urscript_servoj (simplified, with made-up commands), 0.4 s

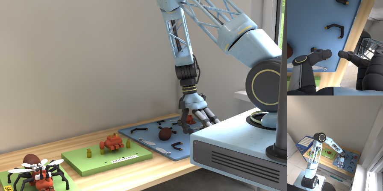R joints -3 47 -37 117 34 39 123, 521 -265 844, -19 -1 -98, -98 0 19, 17, tips 0 -22 158, 30 123 158, 0 18 160, -30 124 157. Torso joints 523. Camera -353 921 1361, 69 -69 -23, -71 -70 -2
servoj([-0.0463, 0.8120, -0.6474, 2.0356, 0.5977, 0.6787, 2.1476])
rq_move(227)
set_thumb([0.000, -0.022, 0.158])
set_index([0.030, 0.123, 0.158])
set_middle([0.000, 0.018, 0.160])
set_ring([-0.030, 0.124, 0.157])
set_torso([0.523])

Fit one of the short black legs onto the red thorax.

servoj([0.0570, 0.8506, -0.6392, 2.0260, 0.5752, 0.6537, 2.0339])
rq_move(226)
set_thumb([0.000, -0.021, 0.158])
set_index([0.030, 0.125, 0.157])
set_middle([0.000, 0.019, 0.160])
set_ring([-0.030, 0.125, 0.157])
